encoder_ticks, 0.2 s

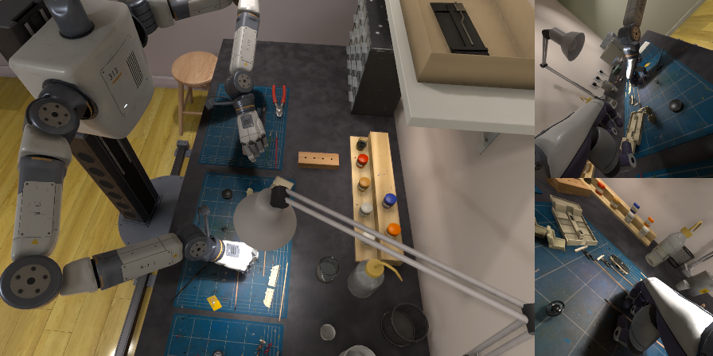R joints 51 69 -80 109 41 -39 44, 505 -305 0, 0 0 -100, 96 27 0, 6, tips 18 32 106, 18 62 107, 7 43 74, -10 40 66, -21 39 60. L joints 95 37 -120 120 25 -26 54, 474 -3 116, 28 -16 -95, -32 91 -25, 15, tips 17 -26 107, 17 -68 108, 6 -43 74, -10 -40 66, -21 -39 60. Torso joints 659. Base. Camera 657 -608 958, -12 53 -84, 97 23 0
2627,2838,1133,3293,2514,1610,2548,6,18,32,106,18,62,107,7,43,74,-10,40,66,-21,39,60,3132,2468,686,3417,2329,1758,2658,15,17,-26,107,17,-68,108,6,-43,74,-10,-40,66,-21,-39,60,659,0,0,2048

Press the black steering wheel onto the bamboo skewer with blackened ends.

2623,2835,1133,3288,2510,1613,2550,6,17,32,106,18,62,108,6,43,74,-10,41,66,-22,39,60,3132,2467,686,3417,2329,1758,2658,15,17,-25,106,17,-68,108,7,-43,74,-10,-41,66,-21,-39,59,659,0,0,2048
